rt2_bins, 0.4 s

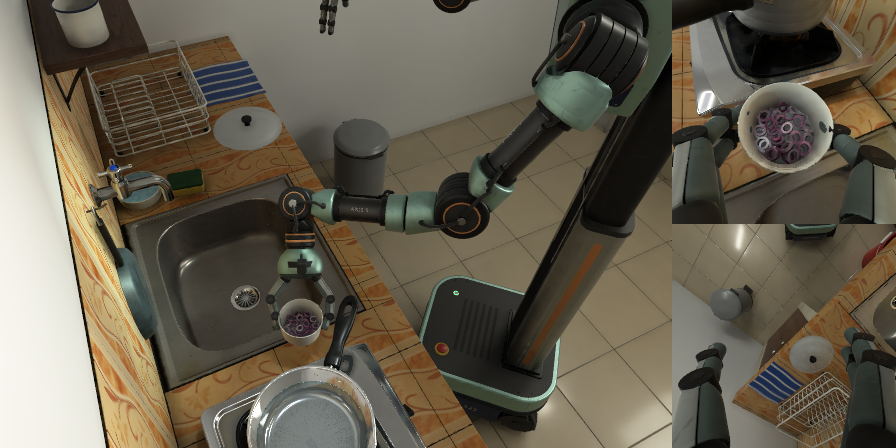R 657 -237 1162, 0 0 -100, 0 100 0, 126, tips 0 -75 146, 12 74 147, -12 74 147. L 449 539 942, -28 71 -65, 92 39 2, 76, tips 0 49 146, 12 -46 147, -12 -44 147. Camera 208 1015 1866, 22 -61 -76, -94 -34 0

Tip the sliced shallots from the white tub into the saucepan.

0 128 128 128 128 128 128 0 128 128 128 128 128 128 128 128 128 134 169 186 129 114 149 130 128 128 128 128 128 128 128 128 128
